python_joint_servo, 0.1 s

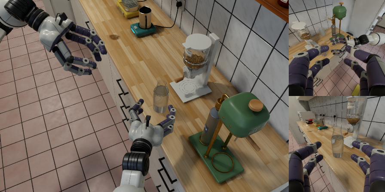R joints 78 27 -78 91 66 -23 105, 908 119 157, 53 81 -26, 84 -55 -1, 117, tips 29 -72 235, 29 71 235, -29 71 234, -29 -71 235. L joints 106 61 -65 119 -86 68 -64, 682 253 435, 65 -53 -55, -63 -78 0, 60, tips 30 43 234, 29 -43 235, -29 -43 234, -29 43 234. Torso joints 548. Camera 649 -522 1116, 19 60 -78, 95 -32 -1
right.servo_j([1.370, 0.468, -1.362, 1.590, 1.145, -0.396, 1.833])
right.gripper.move(0.117)
right.move_thumb(0.029, -0.072, 0.235)
right.move_index(0.029, 0.071, 0.235)
right.move_middle(-0.029, 0.071, 0.234)
right.move_ring(-0.029, -0.071, 0.235)
left.servo_j([1.852, 1.073, -1.126, 2.078, -1.500, 1.190, -1.115])
left.gripper.move(0.060)
left.move_thumb(0.030, 0.043, 0.234)
left.move_index(0.029, -0.043, 0.235)
left.move_middle(-0.029, -0.043, 0.234)
left.move_ring(-0.029, 0.043, 0.234)
torso.move(0.548)

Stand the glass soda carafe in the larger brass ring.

right.servo_j([1.261, 0.404, -1.311, 1.519, 0.985, -0.298, 1.861])
right.move_middle(-0.029, 0.072, 0.235)
right.move_ring(-0.029, -0.071, 0.234)
left.servo_j([1.853, 1.070, -1.126, 2.073, -1.494, 1.195, -1.119])
left.gripper.move(0.061)
left.move_ring(-0.029, 0.042, 0.235)
